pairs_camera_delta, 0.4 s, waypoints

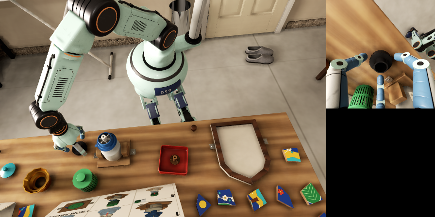R -353 156 858, 6 55 83, 95 -29 12, 70, tips 0 -43 147, 37 22 146, -37 22 147. Base. Camera 810, -6 -55 -83

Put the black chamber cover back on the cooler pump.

position x=+1 y=+8 z=+11 rotation rx=-0.1 ry=+0.0 rz=+0.1 grip=+1 thumb thumb_x=+0 thumb_y=+0 thumb_z=+0 index index_x=+0 index_y=+0 index_z=+0 middle middle_x=+0 middle_y=+0 middle_z=-1 | base forward=+0 left=+0 turn_left=+0.0
